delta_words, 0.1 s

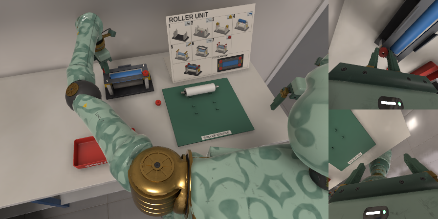R 427 517 325, 0 100 0, 99 0 -16, 110. L -259 606 586, 0 100 -1, 63 0 -78, 24. Base. Camera 1584, 0 85 53, 100 0 0

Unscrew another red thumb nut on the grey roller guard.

R right 0 L right 0 cw 24 open 11 B500500500
